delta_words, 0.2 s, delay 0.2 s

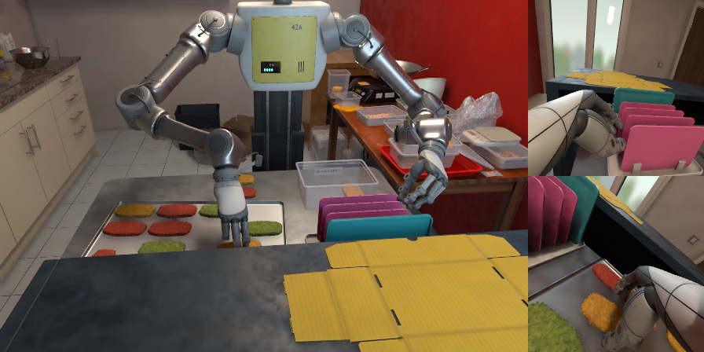R -66 575 716, 0 100 -2, 18 -2 -98, 71, tips 11 7 134, 26 95 136, 6 94 135, -11 43 71. L 346 496 774, -66 68 -32, -26 19 95, 15, tips 16 -35 134, 26 -66 135, 6 -66 136, -11 -43 71. Base. Camera 614, 0 48 87, 100 1 0

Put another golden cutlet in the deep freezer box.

R down 20 tipaway 0 close 13t501506500i500493500m500492500r500500500 L right 0t500500500i500500501m500500500r500500500 B500500500
